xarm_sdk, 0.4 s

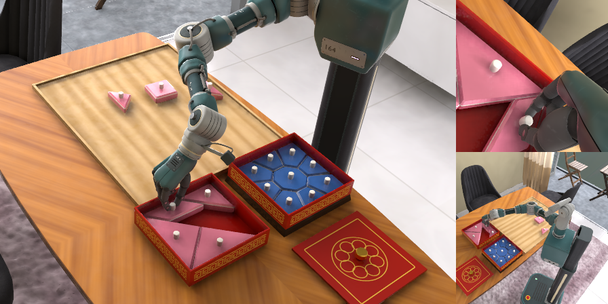R 705 -129 792, 1 -1 -100, 96 -28 1, 3, tips 16 34 124, 16 59 125, 6 45 62, -10 42 56, -22 42 51. Base. Camera 1622 486 1909, -68 -35 -65, -53 84 9
arm.set_servo_cartesian([704.9, -128.5, 792.2, 179.4, 0.2, 73.5])
arm.set_gripper_position(29)
arm.move_thumb(15.8, 33.7, 123.9)
arm.move_index(16.1, 58.8, 125.1)
arm.move_middle(6.1, 45.0, 62.2)
arm.move_ring(-10.4, 42.0, 56.2)
arm.move_little(-21.9, 41.8, 50.7)
base.move(0.0, 0.0, 0.0)

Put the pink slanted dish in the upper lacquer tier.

arm.set_servo_cartesian([704.7, -128.9, 790.8, 179.5, 0.2, 73.5])
arm.set_gripper_position(58)
arm.move_thumb(15.7, 30.8, 124.3)
arm.move_index(16.0, 61.5, 125.5)
arm.move_middle(6.1, 45.0, 62.1)
arm.move_ring(-10.4, 41.1, 56.2)
arm.move_little(-21.4, 41.8, 50.5)
base.move(0.0, 0.1, 0.0)
